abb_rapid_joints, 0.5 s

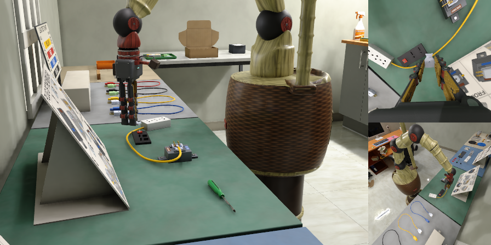R joints -32 19 35 85 -1 40 49, 525 311 94, 1 -1 -100, 27 96 -1, 29. Torso joints 241. Base. Camera 377 1470 419, -1 -96 -29, -100 1 -1
MoveAbsJ [-32.3,18.7,35.3,85.4,-0.9,40.2,48.7], vmax, fine, tool0;
g_MoveTo 29.0;
Set_torso [240.6];
Set_base [0.0,0.0,0.0];

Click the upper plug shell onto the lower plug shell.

MoveAbsJ [-44.0,14.9,37.2,90.1,0.2,37.3,103.2], vmax, fine, tool0;
g_MoveTo 20.5;
Set_base [0.0,-0.1,0.0];
